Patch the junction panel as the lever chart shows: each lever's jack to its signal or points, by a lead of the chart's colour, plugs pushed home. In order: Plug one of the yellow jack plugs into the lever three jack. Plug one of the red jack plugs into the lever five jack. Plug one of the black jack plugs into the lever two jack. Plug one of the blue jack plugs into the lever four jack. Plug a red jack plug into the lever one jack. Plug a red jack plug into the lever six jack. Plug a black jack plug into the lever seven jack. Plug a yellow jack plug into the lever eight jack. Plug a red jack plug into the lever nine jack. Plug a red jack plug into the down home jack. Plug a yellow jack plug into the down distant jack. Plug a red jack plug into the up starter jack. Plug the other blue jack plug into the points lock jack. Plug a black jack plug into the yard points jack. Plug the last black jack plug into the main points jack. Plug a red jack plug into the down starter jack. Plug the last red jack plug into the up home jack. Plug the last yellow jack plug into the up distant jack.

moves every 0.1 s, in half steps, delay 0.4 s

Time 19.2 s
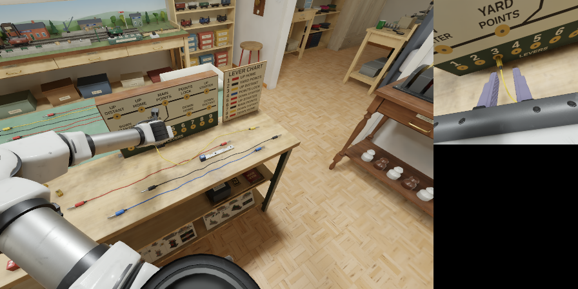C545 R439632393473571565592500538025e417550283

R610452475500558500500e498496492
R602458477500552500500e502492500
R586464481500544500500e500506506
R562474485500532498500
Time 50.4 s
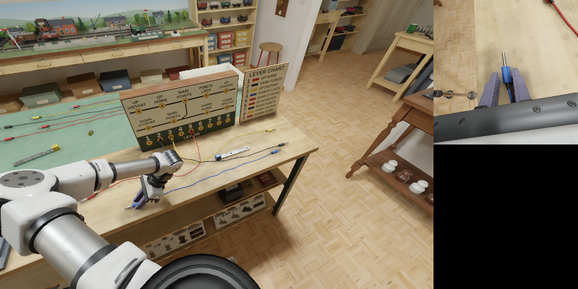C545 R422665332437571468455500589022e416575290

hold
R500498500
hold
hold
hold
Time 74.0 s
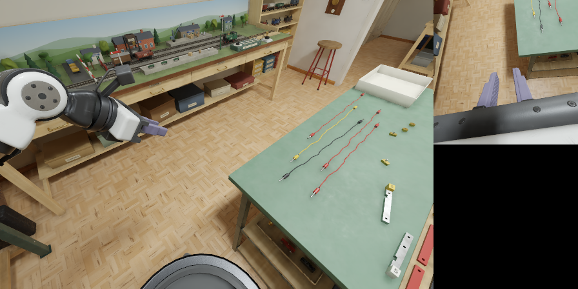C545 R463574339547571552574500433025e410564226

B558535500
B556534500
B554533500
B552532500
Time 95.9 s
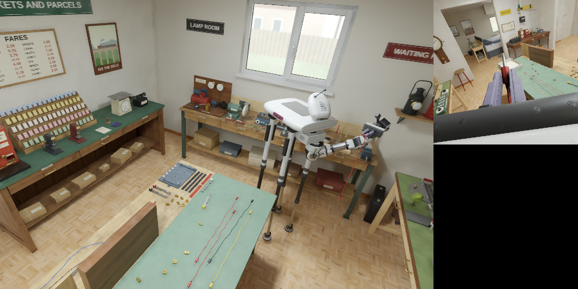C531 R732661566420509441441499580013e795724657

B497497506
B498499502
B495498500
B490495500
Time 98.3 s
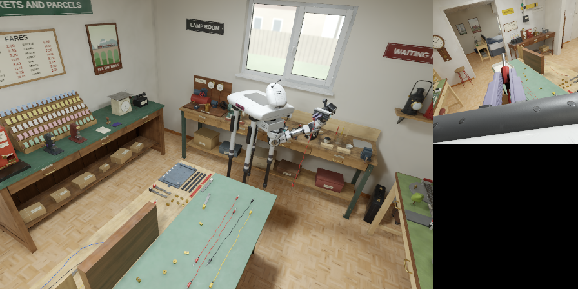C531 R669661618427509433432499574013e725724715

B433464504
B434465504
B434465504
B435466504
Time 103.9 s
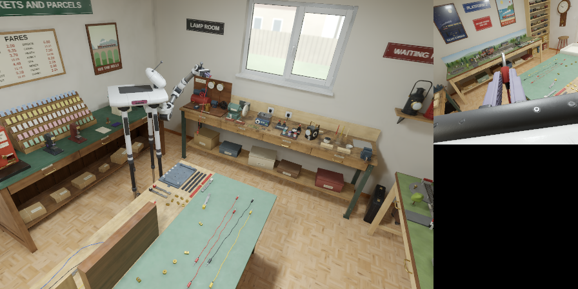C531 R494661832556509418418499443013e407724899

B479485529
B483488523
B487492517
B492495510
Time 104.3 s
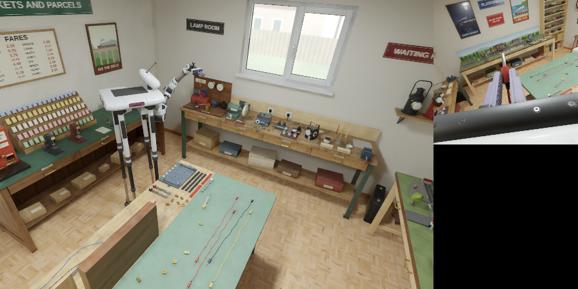C531 R479661838567509426426499433013e383724893

hold
B498499500
B496498499
B492495499
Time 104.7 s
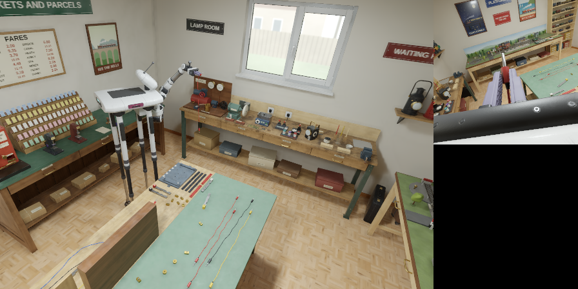C531 R472661840571509430430499429013e371724888

B488492499
B485490499
B482488498
B479487498
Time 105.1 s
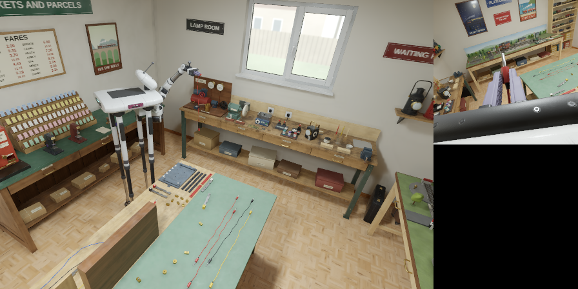C531 R472662840571509430430499428013e370724887

B476485498
B474483497
B471481497
B468479496
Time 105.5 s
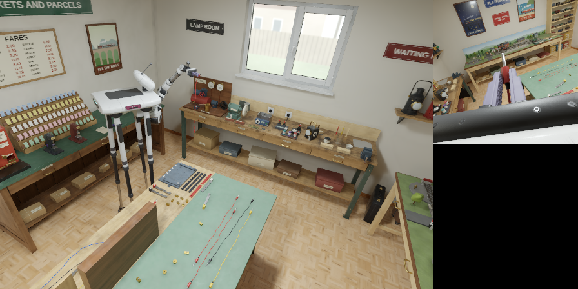C531 R469661832571509430430499429013e368724880

B465477496
B462476496
B459474496
B457473496
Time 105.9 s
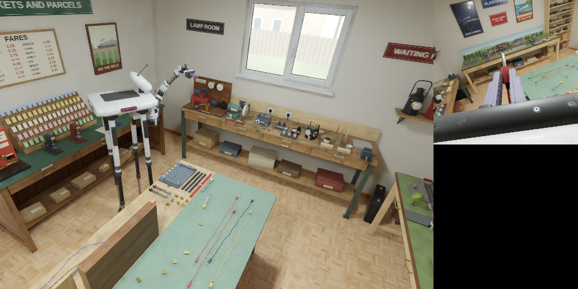C531 R464661818570509430429499429013e364724868

B455471495
B453470495
B450468494
B448467494
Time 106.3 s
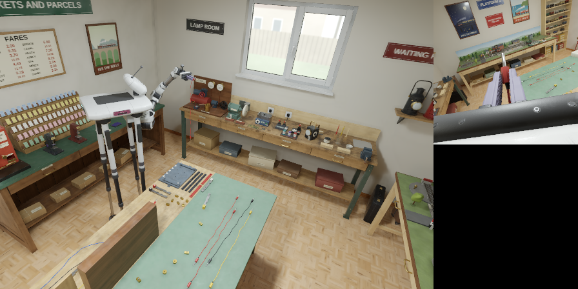C531 R457661798569509429428499430013e358724850

B446465494
B445464495
B443463494
B441463494
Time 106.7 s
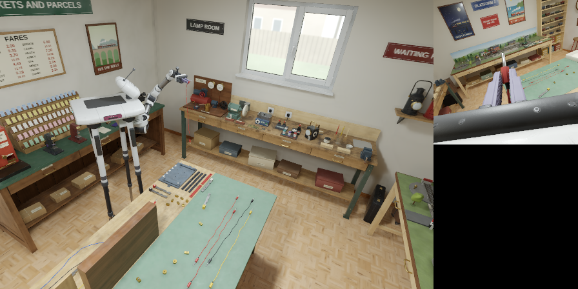C531 R448661773568509428427499431013e350724828

B439462493
B438461493
B438460493
B437459494
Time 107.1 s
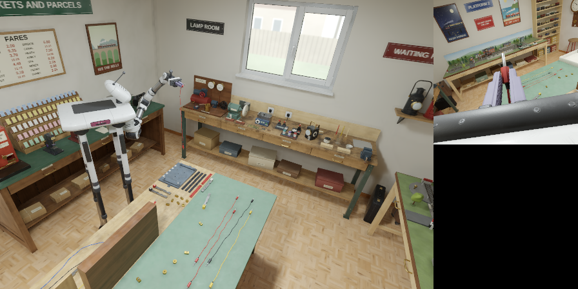C531 R439661748567509427426499432013e340724801

B436458493
B435458493
B434458493
B434458493
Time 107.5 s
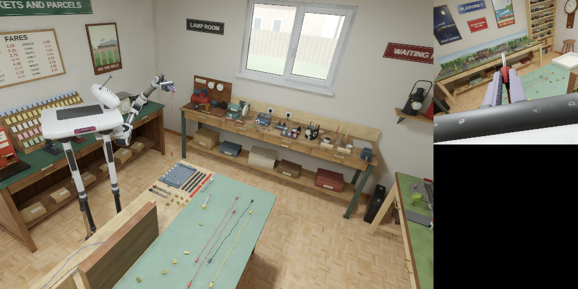C531 R425661713566509425425499434013e329724772

B434458493
B434458493
B434458493
B434458493
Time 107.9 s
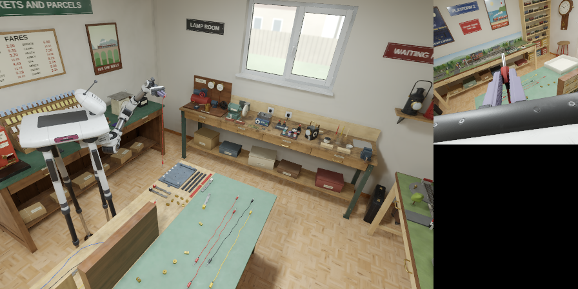C531 R411661681564509424423499436013e317724742

B434458493
B435459493
B436459493
B437460493
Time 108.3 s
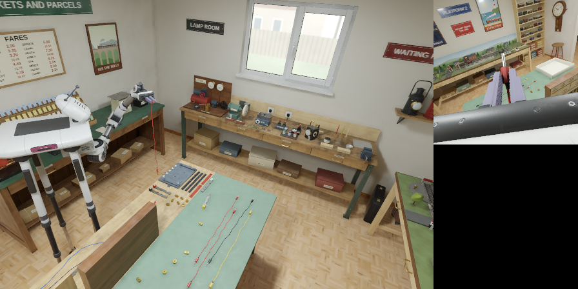C531 R396661648562509422422499437013e303724711

B438460493
B439461494
B441462494
B442463494
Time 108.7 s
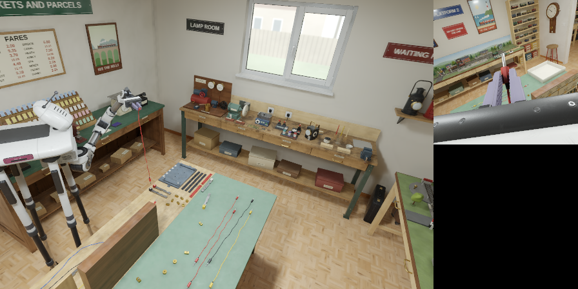C531 R381661616561509421421499439013e289724681

B444464494
B445465494
B447466494
B449467494
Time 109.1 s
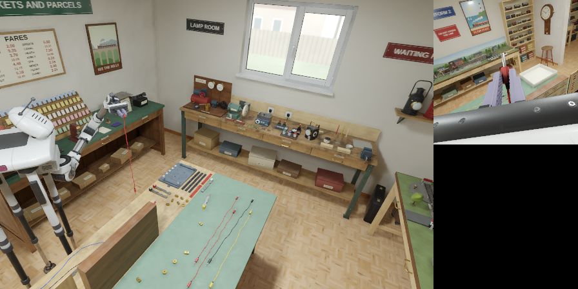C531 R368661590560509420420499440013e276724653

B452469495
B454470495
B456472495
B458473496
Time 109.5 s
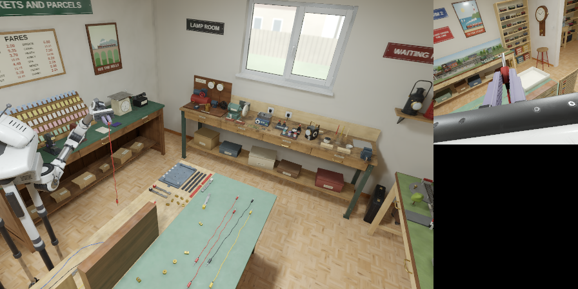C531 R353661561558509419419499442013e263724628

B461475496
B464477496
B467479496
B469480497
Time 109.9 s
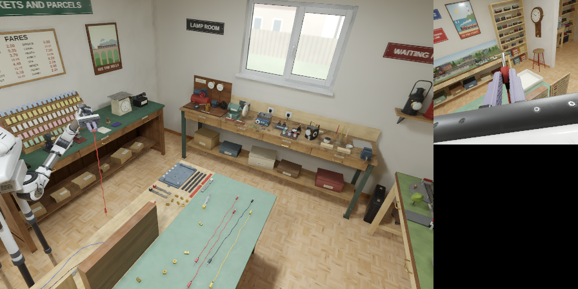C531 R341661539557509418418499443013e252724607

B472482497
B475484497
B478486498
B481488498
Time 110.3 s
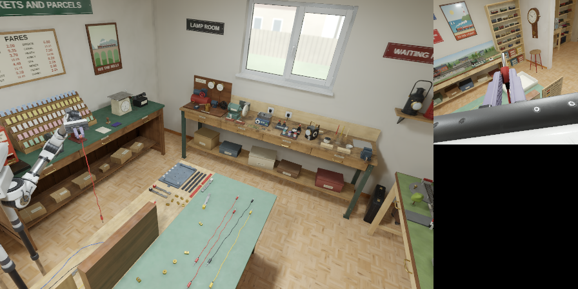C531 R332661522556509418417499444013e243724591

B484490498
B487491499
B491493499
B494496499
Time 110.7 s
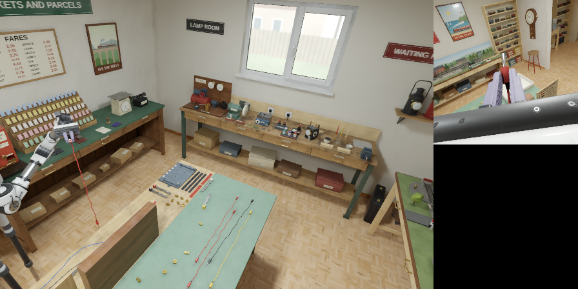C531 R326661512555509417417499444013e237724579

hold
hold
hold
hold
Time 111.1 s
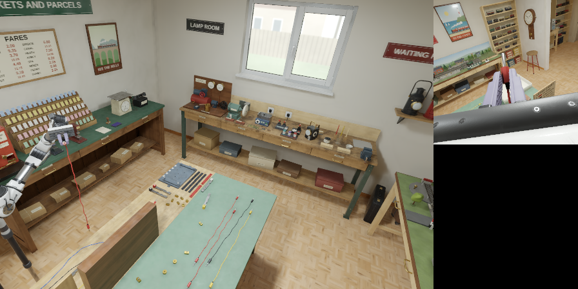C531 R322661505555509417417499445013e233724573

hold
hold
hold
hold
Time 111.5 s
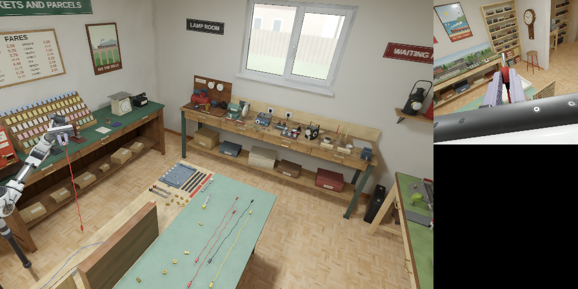C531 R322661505555509417417499445013e233724572

hold
hold
hold
hold
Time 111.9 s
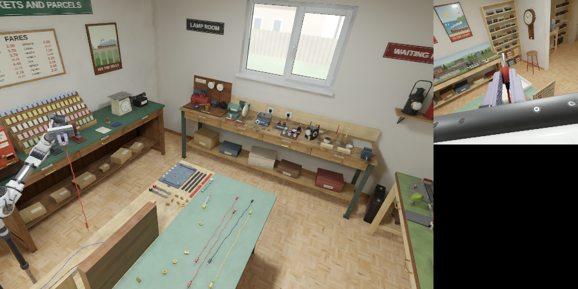C531 R322661505555509417417499445013e233724572

hold
hold
hold
hold
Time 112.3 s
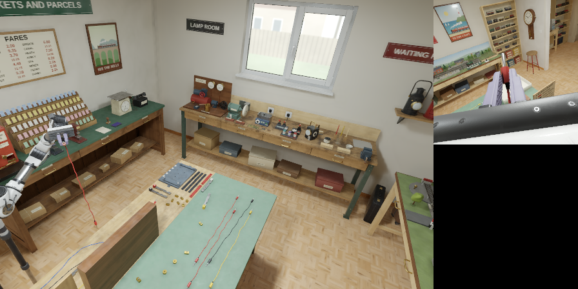C531 R322661505555509417417499445013e233724572

hold
hold
hold
hold
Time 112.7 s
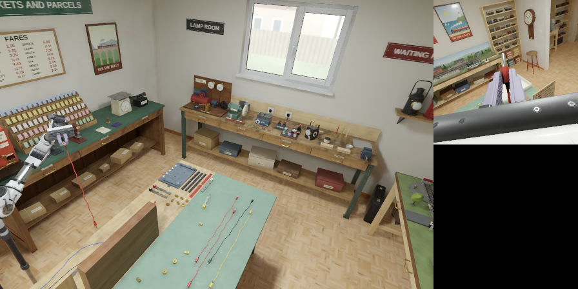C531 R322661505555509417417499445013e233724572

R499496465498498500500
R497496428496496497500
R497500400495496495500
R496502393493494495500e506484489
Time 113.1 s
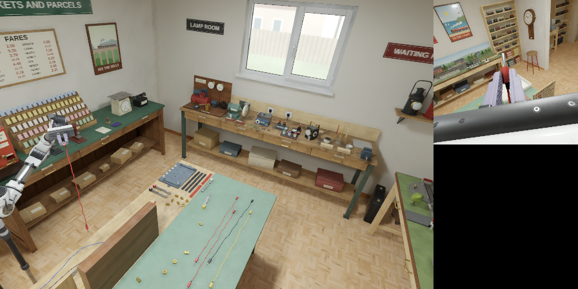C531 R322661505555509417417499445013e233724572

R497502389493494497500e517484485
R497504389493494495500e526482481
R497508387493496495500e529480477
R497510389493496495500e526474472
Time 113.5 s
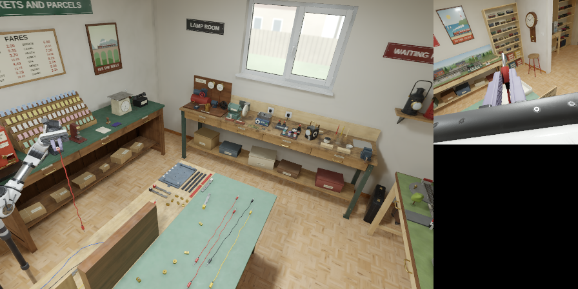C531 R322661492557506418418500443013e232721571

R497514387493494495500e517462467
R495516389495494495500e522462461
R494522393495494495500e544478462
R497526398493494497500e567494460
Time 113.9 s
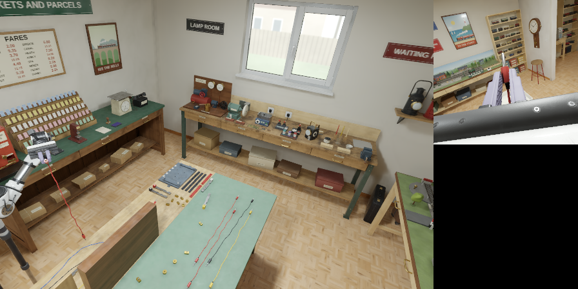C531 R321662466560499420420499440013e237717567

R500530396493496495500e588508454
R498536394493494495500e617532441
R499538400493494495500e634554430
R502538415493494497500e629566423
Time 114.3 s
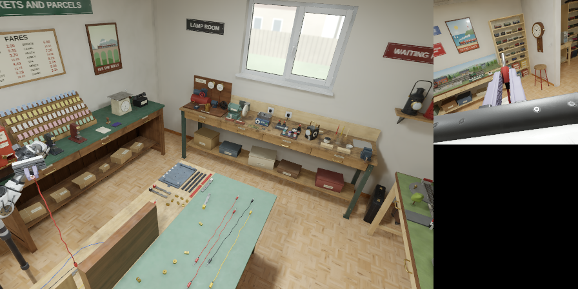C531 R320666442564494423423500436013e243711560

R506540458498496500500e593572451
R512544510504500503500e546568495
R522556553509504506500e502560543
R531572573512506510500e475552568
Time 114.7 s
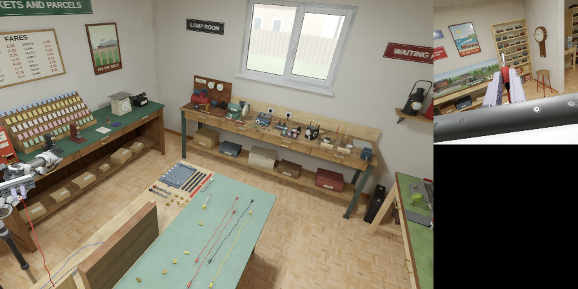C531 R320673423566489425425500434013e266717548

R534584580514506511500e461552576
R536586580514504511500
R535586582514504511500
R533586582514506513500
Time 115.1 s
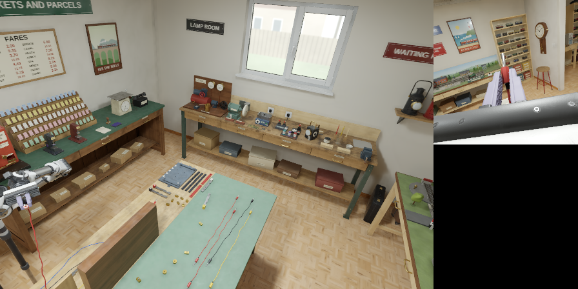C531 R322683422566491425425500434013e278731545

R535588582514506513500
R536586580516506511500
R536588580516504511500
R534588580516504511500
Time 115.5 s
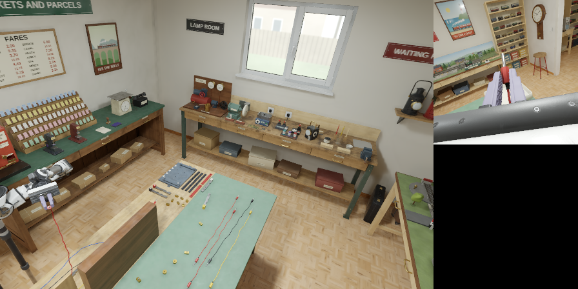C531 R330703441563506422422500437013e270742560

R536588580514504511500
R536588580514504511500
R536590578515502509500
R536590578517500509500
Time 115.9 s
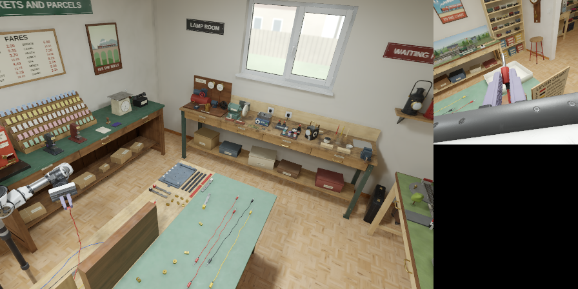C531 R338722458559519421420500440013e262756569

R536592576516498511500
R534594576514496511500
R535594574514496511500
R535594574514494511500
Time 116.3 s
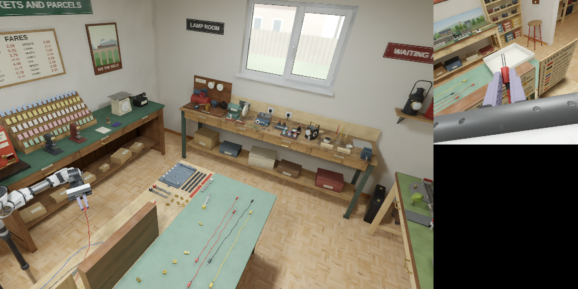C531 R345741475555531423419500442013e257769573

R535596570512490510500
R535600570513488509500
R536600566513486509500
R536602566512484510500
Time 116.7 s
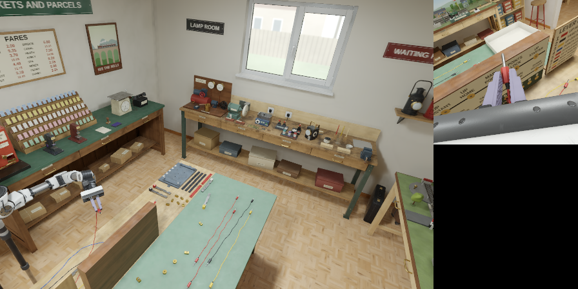C531 R352761491554543427420500440013e253777575

R537602564512482510500
R535602562510482510500
R535604562510480510500
R537604562510480510500
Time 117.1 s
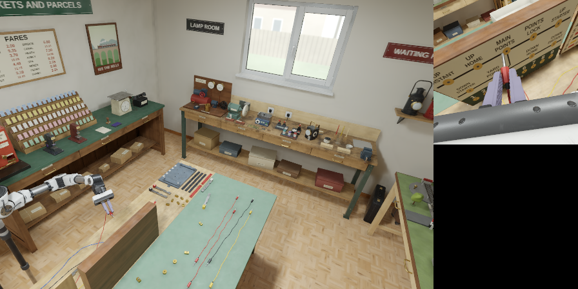C531 R360782506557552436425500433013e249783575

R540604559508480510500e510524488
R543604553508480512500e518526483
R548604546506480509500
R554602539506478509500
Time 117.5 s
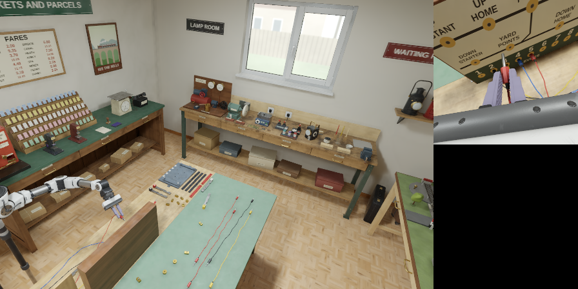C531 R367804519560561449435500424013e248787575

R557592523505482507500
R557576509503486505500
R547550497
R532526490
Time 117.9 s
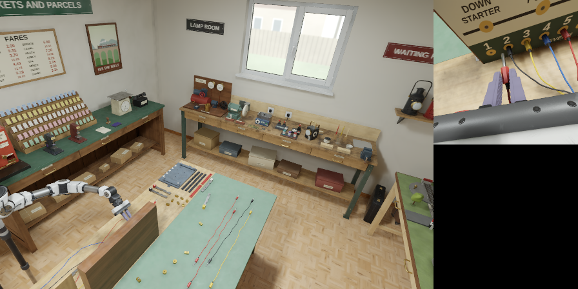C531 R376826530562568460446500416013e251793572

R518508491
hold
R500498498500498500500
hold
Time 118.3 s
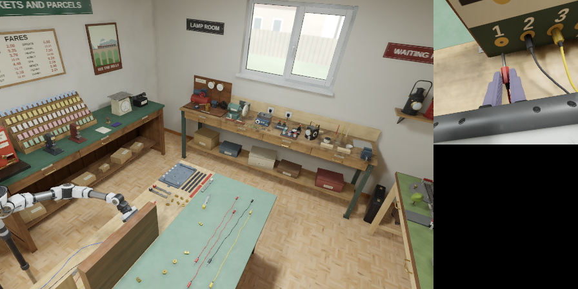C531 R387840532562571467453500412013e261796565

R500500500
hold
R505502495
R510502490500502500500
